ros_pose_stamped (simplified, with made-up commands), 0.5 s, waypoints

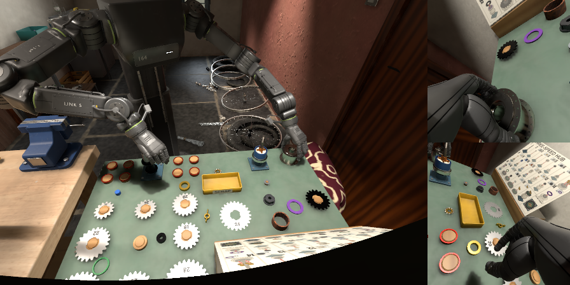R 470 -184 931, -3 12 -99, 97 26 1, 10, tips 13 23 105, 13 55 105, 5 37 62, -9 34 55, -18 33 50. L 662 276 844, 0 0 -100, -100 0 0, 63, tips 13 -1 105, 17 -82 106, 3 -72 105, -11 -74 102, -23 -73 92. Base. Camera 934 -315 1404, -60 45 -66, 60 80 0
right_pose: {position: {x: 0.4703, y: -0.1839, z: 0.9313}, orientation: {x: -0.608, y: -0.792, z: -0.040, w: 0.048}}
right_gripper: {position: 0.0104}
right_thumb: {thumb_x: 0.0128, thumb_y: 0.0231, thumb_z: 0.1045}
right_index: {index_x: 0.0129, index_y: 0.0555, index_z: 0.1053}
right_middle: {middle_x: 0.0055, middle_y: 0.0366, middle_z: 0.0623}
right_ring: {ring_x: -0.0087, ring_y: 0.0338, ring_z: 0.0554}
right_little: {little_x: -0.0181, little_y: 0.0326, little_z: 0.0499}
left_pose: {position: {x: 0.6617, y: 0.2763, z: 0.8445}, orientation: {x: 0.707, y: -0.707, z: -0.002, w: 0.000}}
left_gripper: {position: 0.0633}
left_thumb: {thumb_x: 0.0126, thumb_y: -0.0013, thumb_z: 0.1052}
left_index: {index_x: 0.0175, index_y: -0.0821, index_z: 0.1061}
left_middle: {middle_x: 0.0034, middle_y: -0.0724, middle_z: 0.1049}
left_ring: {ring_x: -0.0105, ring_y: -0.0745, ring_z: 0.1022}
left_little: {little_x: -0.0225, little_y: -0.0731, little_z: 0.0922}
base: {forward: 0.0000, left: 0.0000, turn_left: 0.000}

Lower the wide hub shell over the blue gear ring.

right_pose: {position: {x: 0.4701, y: -0.1839, z: 0.9314}, orientation: {x: -0.608, y: -0.792, z: -0.040, w: 0.048}}
right_gripper: {position: 0.0106}
right_thumb: {thumb_x: 0.0130, thumb_y: 0.0230, thumb_z: 0.1045}
right_index: {index_x: 0.0129, index_y: 0.0559, index_z: 0.1053}
right_middle: {middle_x: 0.0054, middle_y: 0.0368, middle_z: 0.0618}
right_ring: {ring_x: -0.0088, ring_y: 0.0338, ring_z: 0.0549}
right_little: {little_x: -0.0174, little_y: 0.0326, little_z: 0.0493}
left_pose: {position: {x: 0.6554, y: 0.2631, z: 0.9585}, orientation: {x: 0.707, y: -0.707, z: -0.002, w: -0.001}}
left_gripper: {position: 0.0485}
left_thumb: {thumb_x: 0.0143, thumb_y: -0.0315, thumb_z: 0.1032}
left_index: {index_x: 0.0173, index_y: -0.0664, index_z: 0.1081}
left_middle: {middle_x: 0.0035, middle_y: -0.0594, middle_z: 0.1029}
left_ring: {ring_x: -0.0105, ring_y: -0.0747, ring_z: 0.1022}
left_little: {little_x: -0.0226, little_y: -0.0754, little_z: 0.0913}
base: {forward: 0.0002, left: 0.0001, turn_left: 0.000}
